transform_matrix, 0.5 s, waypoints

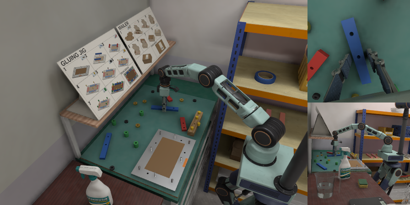R 634 -283 36, 0 -1 -100, -26 97 -1, 46. Base. Camera 186 829 1010, 34 -71 -62, -91 -41 -3
matrix: -0.966 -0.258 0.004 0.634 -0.258 0.966 -0.005 -0.283 -0.003 -0.006 -1.000 0.036; gripper: 0.046
base: 0.000 0.000 0.000

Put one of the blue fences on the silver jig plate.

matrix: -0.965 -0.261 0.004 0.634 -0.261 0.965 -0.005 -0.283 -0.003 -0.006 -1.000 0.036; gripper: 0.000
